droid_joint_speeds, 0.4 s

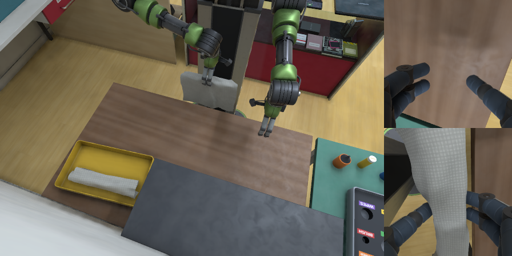R joints -76 -26 109 31 -89 76, 91 -23 108, 14 0 -99, 99 -4 14, 35, tips 0 -26 145, 12 26 147, -12 27 147. L joints 8 -27 109 -3 -105 -8, 270 246 102, 28 0 -96, -96 0 -28, 45, tips 0 32 146, 12 -31 147, -12 -30 147. Torso joints 833. Base. Camera 763 120 902, -45 -16 -88, -29 96 -2

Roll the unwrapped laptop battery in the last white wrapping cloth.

[0.24, 0.09, -0.25, 0.02, 0.00, -0.28, 0.84, 0.000, 0.000, 0.000, 0.000, 0.000, 0.000, 0.000, 0.000, 0.000, 0.00, 0.00, 0.00, 0.00, 0.00, 0.00, 0.64, 0.000, 0.000, 0.000, 0.000, 0.000, 0.000, 0.000, 0.000, 0.000, 0.000, 0.000, 0.000, 0.000]
